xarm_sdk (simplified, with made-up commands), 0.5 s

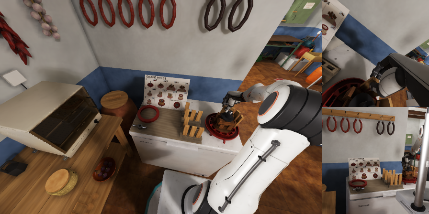R 694 -211 1029, 3 0 -100, 100 0 3, 11, tips 22 51 176, 34 83 177, 9 83 177, -15 60 80, -31 60 72. Base. Head 12 46. Camera 20 172 1637, 68 14 -72, 20 -98 0
arm.set_servo_cartesian([694.2, -210.8, 1028.8, 178.2, 0.1, 90.3])
arm.set_gripper_position(66)
arm.move_thumb(21.7, 51.1, 175.9)
arm.move_index(33.8, 83.1, 177.3)
arm.move_middle(9.2, 83.0, 177.1)
arm.move_ring(-14.7, 60.4, 79.5)
arm.move_little(-31.2, 59.5, 72.3)
base.move(0.0, 0.0, 0.0)
head.move(11.7, 46.2)

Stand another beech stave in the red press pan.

arm.set_servo_cartesian([693.3, -207.2, 1047.9, 178.2, 0.0, 90.2])
arm.set_gripper_position(210)
arm.move_thumb(21.6, 36.8, 176.0)
arm.move_index(33.7, 96.1, 177.3)
arm.move_middle(9.1, 96.0, 177.2)
arm.move_ring(-13.7, 56.4, 84.5)
arm.move_little(-31.2, 59.5, 77.3)
